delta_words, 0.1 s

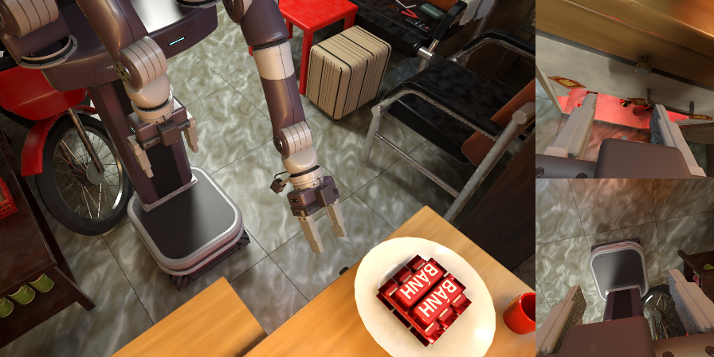R -198 571 495, 0 100 0, -79 0 -62, 94. L 126 694 376, 35 69 -64, -76 -20 -62, 61. Camera 711, 0 79 61, 100 0 0

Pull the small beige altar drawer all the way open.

R right 0 L left 3 down 6 near 18 tipnear 3 tipright 1
